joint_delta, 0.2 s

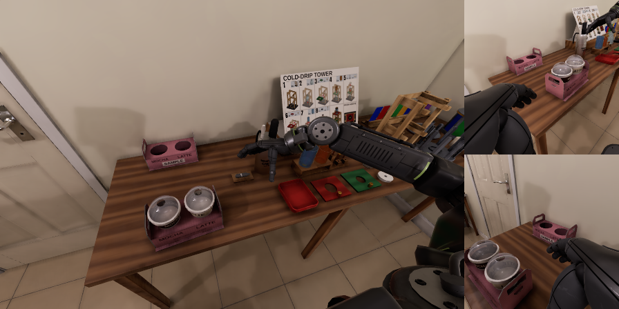R joints 48 75 -47 118 107 -49 22, 446 -194 233, -24 59 -77, 93 38 0, 81, tips 13 -23 96, 18 101 97, 3 102 98, -10 102 94, -23 97 79. L joints 78 125 -87 122 141 -63 -30, 256 381 233, -22 -53 -82, -92 39 0, 81, tips 13 22 96, 18 -101 97, 4 -101 98, -10 -102 95, -23 -98 78. Torso joints 686. Base. Head -18 42. Camera 131 -25 603, 71 -23 -67, -31 -95 0

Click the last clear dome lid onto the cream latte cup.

done
